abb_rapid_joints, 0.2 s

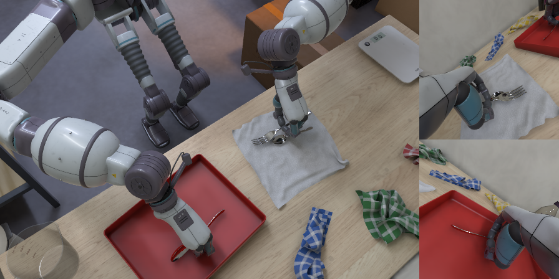R joints 128 63 -95 100 63 -54 44, 854 -362 857, 9 0 -100, 100 5 9, 0, tips 24 49 132, 28 66 135, 9 54 81. L joints 128 40 -90 118 56 -80 76, 733 34 884, 1 0 -100, -100 8 -1, 0, tips 24 -48 133, 28 -67 135, 9 -56 79. Torso joints 279. Base. Camera 1067 -472 1790, -41 29 -87, 58 81 0
T_ROB_R: MoveAbsJ [128.4,63.4,-95.0,100.1,62.9,-53.5,43.7], vmax, fine, tool0;
T_ROB_R: g_MoveTo 0.0;
T_ROB_R: Set_thumb [24.3,48.5,132.0];
T_ROB_R: Set_index [28.2,66.2,134.9];
T_ROB_R: Set_middle [8.7,54.1,80.7];
T_ROB_L: MoveAbsJ [128.4,39.6,-90.0,117.5,56.0,-80.2,76.4], vmax, fine, tool0;
T_ROB_L: g_MoveTo 0.0;
T_ROB_L: Set_thumb [24.0,-47.7,133.4];
T_ROB_L: Set_index [27.8,-67.2,135.3];
T_ROB_L: Set_middle [8.7,-56.0,78.8];
Set_torso [279.0];
Set_base [0.0,0.0,0.0];

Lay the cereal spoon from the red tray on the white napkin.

T_ROB_R: Set_thumb [24.9,51.9,130.5];
T_ROB_R: Set_index [28.7,62.3,132.7];
T_ROB_R: Set_middle [8.7,54.6,79.6];
T_ROB_L: MoveAbsJ [128.0,39.4,-90.2,117.7,55.5,-80.3,76.8], vmax, fine, tool0;
T_ROB_L: Set_thumb [24.4,-52.6,130.4];
T_ROB_L: Set_index [28.5,-63.5,132.9];
T_ROB_L: Set_middle [8.8,-56.0,78.7];
Set_base [0.1,0.0,0.0];
